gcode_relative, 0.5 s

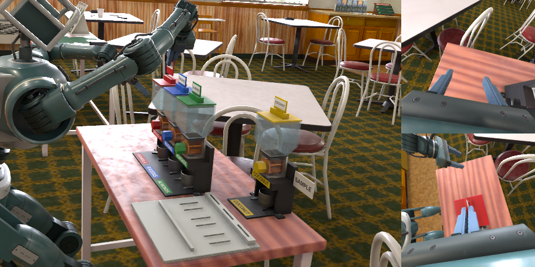R 504 39 358, 0 50 -86, 100 0 0, 3. L 496 320 186, 71 1 -70, 1 -100 0, 69. Base. Camera -74 -1553 667, 39 87 -31, 92 -38 8

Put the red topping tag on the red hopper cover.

T1 G91 G1 X0.2 Y1.4 Z-17.7 A0.5 B-0.1 C0.5 S0.0
